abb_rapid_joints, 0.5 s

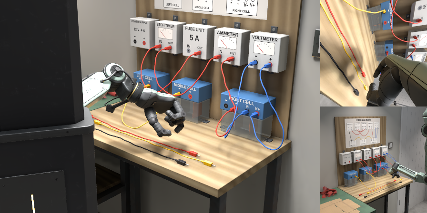R joints 51 -10 113 -45 -69 -2, 204 -419 78, -62 -34 -71, 48 -88 0, 9, tips 22 36 129, 23 76 131, 8 52 89, -14 49 80. Torso joints 757. Base. Camera -955 -41 592, 91 -26 -33, -27 -96 0
MoveAbsJ [50.8,-9.9,112.7,-45.3,-69.3,-1.8], vmax, fine, tool0;
g_MoveTo 8.9;
Set_thumb [22.2,36.4,128.8];
Set_index [23.4,76.4,130.8];
Set_middle [8.2,52.5,89.3];
Set_ring [-13.7,48.8,80.0];
Set_torso [757.5];
Set_base [0.0,0.0,0.0];

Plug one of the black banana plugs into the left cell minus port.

MoveAbsJ [54.4,-11.2,108.1,-50.7,-67.4,7.6], vmax, fine, tool0;
g_MoveTo 9.1;
Set_thumb [21.9,36.5,128.8];
Set_index [23.5,76.5,130.6];
Set_middle [8.2,52.3,88.9];
Set_ring [-13.7,48.9,80.3];
Set_base [0.1,0.0,0.0];
